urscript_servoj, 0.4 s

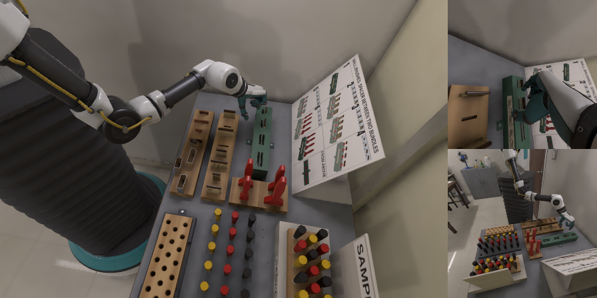R joints 16 10 79 -5 -54 -5, 541 -355 72, 5 -29 -96, 100 3 4, 34, tips 15 13 124, 15 80 125, 6 44 74, -10 40 66, -21 40 59. Torso joints 450. Base. Camera 14 -706 704, 43 39 -81, 70 -71 3
servoj([0.2711, 0.1712, 1.3735, -0.0798, -0.9420, -0.0849])
rq_move(166)
set_thumb([0.015, 0.013, 0.124])
set_index([0.015, 0.080, 0.125])
set_middle([0.006, 0.044, 0.074])
set_ring([-0.010, 0.040, 0.066])
set_little([-0.021, 0.040, 0.059])
set_torso([0.450])
set_base([0.000, 0.000, 0.0000])

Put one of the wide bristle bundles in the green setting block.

servoj([0.2735, 0.0376, 1.3561, -0.4096, -1.0417, 0.3287])
rq_move(165)
set_ring([-0.010, 0.040, 0.065])
set_base([0.000, 0.000, 0.0004])
